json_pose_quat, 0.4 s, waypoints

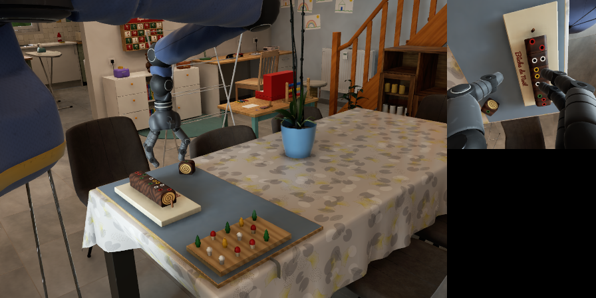R 746 -48 176, 0 1 -100, -71 71 1, 73, tips 0 -49 177, 15 47 178, -15 47 178. Camera -399 -737 670, 87 36 -34, 37 -93 -4
{"arm": {"position": [0.746, -0.048, 0.176], "rotation": [0.000, 0.383, -0.924, -0.004], "gripper": 0.073, "thumb": [0.000, -0.049, 0.177], "index": [0.015, 0.047, 0.178], "middle": [-0.015, 0.047, 0.178]}}

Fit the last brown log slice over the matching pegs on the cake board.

{"arm": {"position": [0.884, -0.013, 0.146], "rotation": [-0.002, 0.188, -0.982, -0.001], "gripper": 0.074, "index": [0.015, 0.048, 0.178], "middle": [-0.015, 0.048, 0.178]}}
